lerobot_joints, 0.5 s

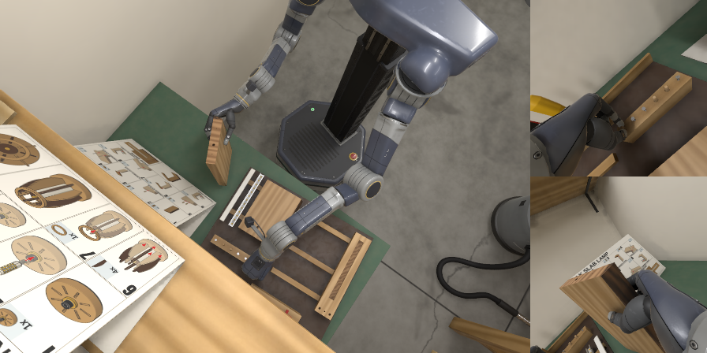R joints 49 12 -76 110 -24 -42 109, 557 -55 1067, 66 67 -33, 73 -68 7, 22, tips 15 26 124, 21 63 126, 4 63 125, -13 62 123, -27 61 109. L joints 27 56 -42 46 24 -57 16, 705 316 921, 0 0 -100, -98 -20 0, 0, tips 15 -37 124, 17 -56 126, 6 -44 69, -10 -41 61, -22 -40 55. Torso joints 656. Base. Camera 666 332 2103, -14 -19 -97, -79 61 0
{"right_j1.pos": 48.6, "right_j2.pos": 12.1, "right_j3.pos": -75.6, "right_j4.pos": 109.7, "right_j5.pos": -23.9, "right_j6.pos": -41.8, "right_j7.pos": 109.2, "right_grip.pos": 23, "right_thumb_x.pos": 15.1, "right_thumb_y.pos": 26.3, "right_thumb_z.pos": 124.5, "right_index_x.pos": 20.9, "right_index_y.pos": 63.3, "right_index_z.pos": 125.6, "right_middle_x.pos": 4.1, "right_middle_y.pos": 62.8, "right_middle_z.pos": 125.4, "right_ring_x.pos": -13.2, "right_ring_y.pos": 61.6, "right_ring_z.pos": 122.6, "right_little_x.pos": -27.2, "right_little_y.pos": 60.7, "right_little_z.pos": 109.2, "left_j1.pos": 26.7, "left_j2.pos": 56.0, "left_j3.pos": -41.7, "left_j4.pos": 46.0, "left_j5.pos": 23.8, "left_j6.pos": -57.0, "left_j7.pos": 16.3, "left_grip.pos": 0, "left_thumb_x.pos": 15.2, "left_thumb_y.pos": -36.8, "left_thumb_z.pos": 124.4, "left_index_x.pos": 16.6, "left_index_y.pos": -56.1, "left_index_z.pos": 126.0, "left_middle_x.pos": 6.5, "left_middle_y.pos": -43.5, "left_middle_z.pos": 68.8, "left_ring_x.pos": -9.6, "left_ring_y.pos": -40.9, "left_ring_z.pos": 60.9, "left_little_x.pos": -21.7, "left_little_y.pos": -40.3, "left_little_z.pos": 55.5, "t1.pos": 655.8, "forward.pos": 0.0, "left.pos": 0.0, "turn_left.pos": 0.0}

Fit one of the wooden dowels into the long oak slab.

{"right_j1.pos": 48.6, "right_j2.pos": 12.2, "right_j3.pos": -75.6, "right_j4.pos": 109.7, "right_j5.pos": -23.8, "right_j6.pos": -41.9, "right_j7.pos": 109.2, "right_grip.pos": 7, "right_thumb_x.pos": 16.3, "right_thumb_y.pos": 63.4, "right_thumb_z.pos": 108.5, "right_index_x.pos": 19.8, "right_index_y.pos": 41.4, "right_index_z.pos": 117.0, "right_middle_x.pos": 4.8, "right_middle_y.pos": 51.9, "right_middle_z.pos": 120.7, "right_ring_x.pos": -12.5, "right_ring_y.pos": 56.7, "right_ring_z.pos": 120.9, "right_little_x.pos": -28.2, "right_little_y.pos": 59.7, "right_little_z.pos": 109.2, "left_j1.pos": 27.8, "left_j2.pos": 56.8, "left_j3.pos": -43.2, "left_j4.pos": 47.9, "left_j5.pos": 25.3, "left_j6.pos": -58.6, "left_j7.pos": 16.7, "left_grip.pos": 0, "left_thumb_x.pos": 15.5, "left_thumb_y.pos": -41.0, "left_thumb_z.pos": 122.8, "left_index_x.pos": 17.1, "left_index_y.pos": -51.4, "left_index_z.pos": 124.7, "left_middle_x.pos": 6.4, "left_middle_y.pos": -43.5, "left_middle_z.pos": 68.9, "left_ring_x.pos": -9.7, "left_ring_y.pos": -40.7, "left_ring_z.pos": 60.9, "left_little_x.pos": -21.5, "left_little_y.pos": -40.4, "left_little_z.pos": 55.5, "t1.pos": 656.4, "forward.pos": -0.1, "left.pos": 0.0, "turn_left.pos": 0.0}
